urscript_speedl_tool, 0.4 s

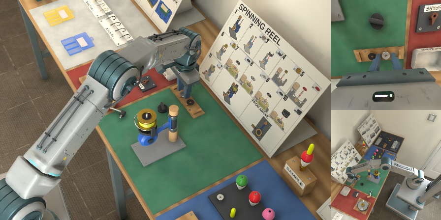R 62 1140 1008, -1 100 0, -50 0 87, 31. Base. Camera 1168, 0 78 63, 100 0 0

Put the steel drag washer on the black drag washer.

speedl(in_tool([0.000, 0.000, 0.012, 0.00, 0.00, 0.00]), a=5)
rq_move(184)
set_base([0.000, 0.000, 0.000])
